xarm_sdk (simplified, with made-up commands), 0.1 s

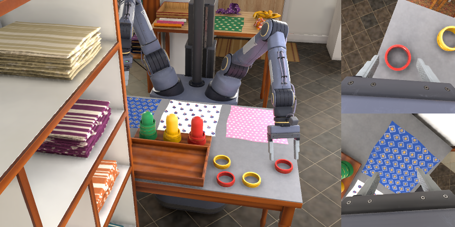R 348 -295 182, 9 -11 -99, -77 -64 0, 84. L 601 426 44, 48 13 -87, 26 -97 0, 84. Base. Camera 1716 233 940, -82 -18 -55, -20 98 -2
right.set_servo_cartesian([347.7, -294.6, 182.2, 179.9, -8.3, -49.9])
right.set_gripper_position(647)
left.set_servo_cartesian([600.9, 425.7, 44.5, 179.9, -29.7, 15.1])
left.set_gripper_position(649)
base.move(0.0, 0.0, 0.0)

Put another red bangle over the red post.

right.set_servo_cartesian([347.7, -294.7, 182.1, 179.9, -8.2, -49.9])
left.set_servo_cartesian([610.8, 428.9, 26.3, 179.9, -29.8, 15.1])
